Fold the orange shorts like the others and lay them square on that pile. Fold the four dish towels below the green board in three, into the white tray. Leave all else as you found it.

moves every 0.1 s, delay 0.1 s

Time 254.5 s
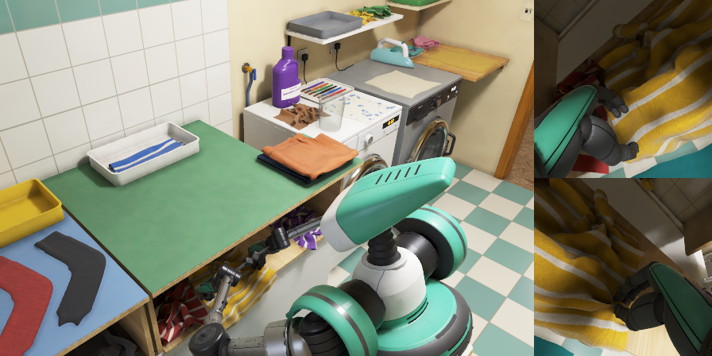C533 R491797550501600499430501571000t515540623i524554625m506553624r490543556l478542551e587713540 L455799510505600495574493433048t515485624i524422625m506422625r490460566l479461560e470728413

L496502502502500503500
L498502502503500502500
L498503501502500502500m500497501
L499502500502499502500
hold
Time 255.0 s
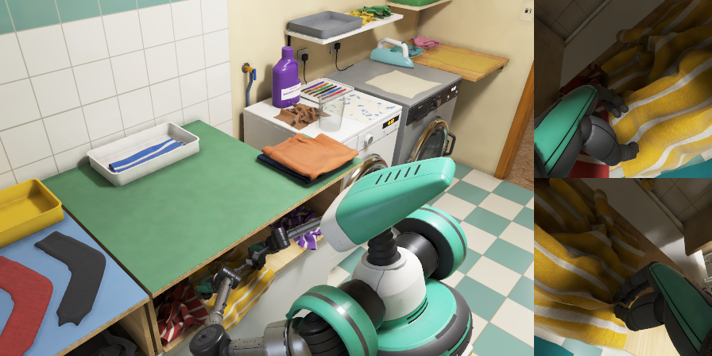C533 R491797550501600499430501571000t515540623i524554625m506553624r490543556l478542551e587713540 L454799511500600499575499433049t515485624i524421625m506422625r490460566l479461560e470729413

L500502500500500500500i500501500
Li500501500
Lm501497501
hold
hold
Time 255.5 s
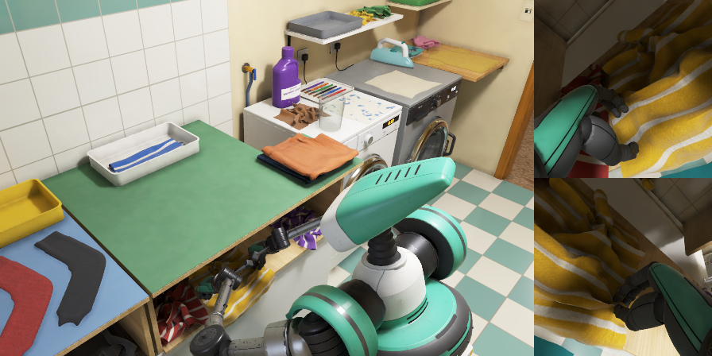C533 R491797550501600499430501571000t515540623i524554625m506553624r490543556l478542551e587713540 L454799512500600500575500433049t515485624i524422625m506421625r490460566l479461560e470729413

hold
hold
hold
hold
hold
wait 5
